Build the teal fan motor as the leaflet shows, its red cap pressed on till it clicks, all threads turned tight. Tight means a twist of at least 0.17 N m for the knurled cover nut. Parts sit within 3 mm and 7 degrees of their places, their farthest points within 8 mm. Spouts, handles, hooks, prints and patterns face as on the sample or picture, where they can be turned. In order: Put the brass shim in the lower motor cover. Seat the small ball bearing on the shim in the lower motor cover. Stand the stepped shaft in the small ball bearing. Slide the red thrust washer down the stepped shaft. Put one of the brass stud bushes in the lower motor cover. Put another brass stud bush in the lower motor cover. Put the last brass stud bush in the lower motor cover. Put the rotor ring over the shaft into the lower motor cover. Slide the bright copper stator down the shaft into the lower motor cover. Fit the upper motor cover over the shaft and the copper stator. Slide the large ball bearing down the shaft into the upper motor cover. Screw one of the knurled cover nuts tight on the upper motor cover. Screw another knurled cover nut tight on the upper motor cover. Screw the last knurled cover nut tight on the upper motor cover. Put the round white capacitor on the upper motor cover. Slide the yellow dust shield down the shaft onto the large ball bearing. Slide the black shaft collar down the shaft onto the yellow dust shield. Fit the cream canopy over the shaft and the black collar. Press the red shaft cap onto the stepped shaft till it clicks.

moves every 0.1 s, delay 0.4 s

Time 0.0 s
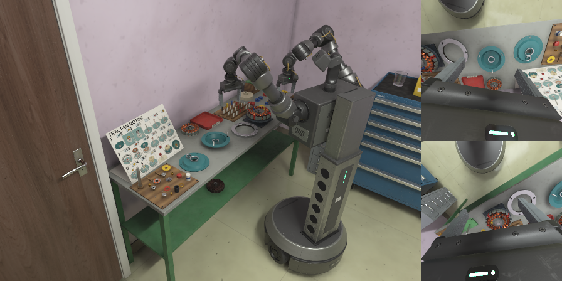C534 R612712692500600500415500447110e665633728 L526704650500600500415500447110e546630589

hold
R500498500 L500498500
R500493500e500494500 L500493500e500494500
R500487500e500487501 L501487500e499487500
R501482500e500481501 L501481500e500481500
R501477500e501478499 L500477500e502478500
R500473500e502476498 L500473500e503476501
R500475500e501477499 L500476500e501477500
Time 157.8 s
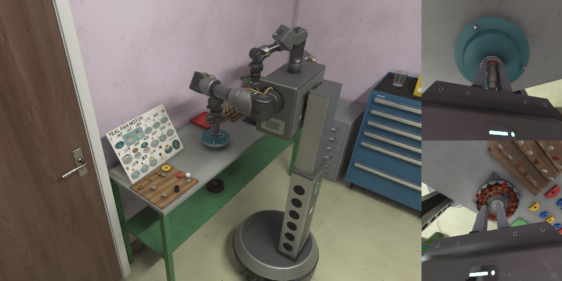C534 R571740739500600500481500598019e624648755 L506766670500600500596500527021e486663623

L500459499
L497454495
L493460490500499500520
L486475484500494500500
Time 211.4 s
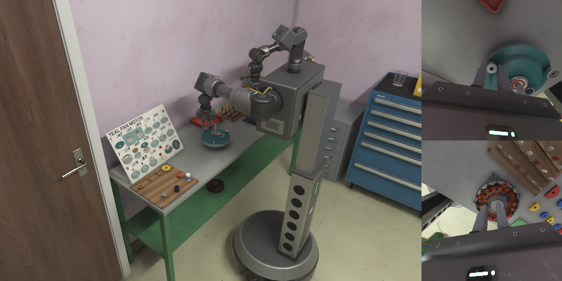C534 R571740739500600500481500598019e624647755 L491767683499600500593501463023e493666629

L500501500500532500500
L500501500499512500500
hold
L500501500500500500500
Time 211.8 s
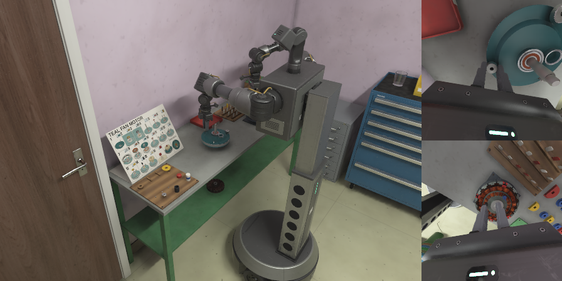C534 R570740739500600500481500598019e624647755 L491767683500600500535500406023e493666629

hold
hold
L500501500500499500510
L500501501500499500508
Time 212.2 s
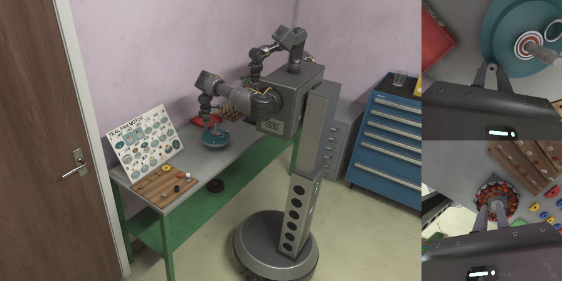C534 R570740739500600500481500598019e624647755 L491767683500600500506500400023e493665630

hold
L500499500500500500500
L500499499500496500500
L500500500500478500500
L500501500500458500500
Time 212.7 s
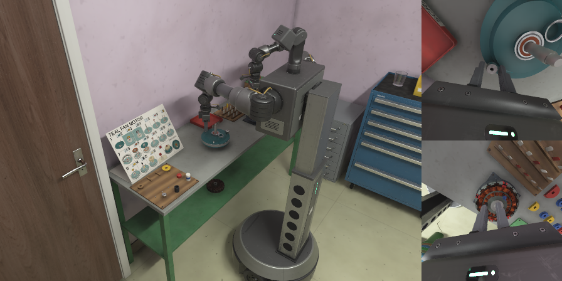C534 R570740739500600500481500598019e624647755 L491768683500600500506500400031e494665630

L500501499500449500500
L500500499500447500500
L500500500500447500500
L500500500500447501500
